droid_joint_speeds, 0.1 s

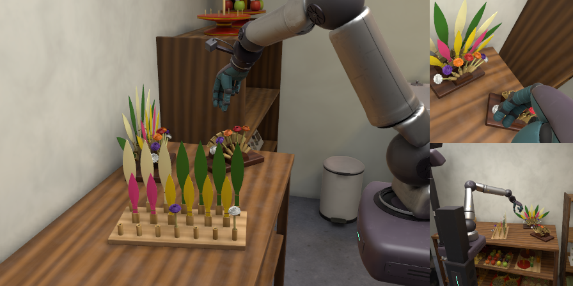R joints -15 33 -64 92 42 39 -1, 546 -284 291, 13 13 -98, 56 -83 -3, 39, tips 14 20 125, 23 73 126, 6 74 125, -10 40 66, -21 39 60. Torso joints 683. Base. Camera 221 847 619, 27 -89 -35, -96 -29 -1

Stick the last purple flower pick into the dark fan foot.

[-0.99, 0.30, -0.58, 0.16, -0.35, 0.10, 0.97, 0.60, 0.000, 0.000, 0.000, 0.000, 0.000, 0.000, 0.000, 0.000, 0.000, 0.000, 0.000, 0.000, 0.000, 0.000, 0.000, 0.000, 0.000, 0.000, 0.00]
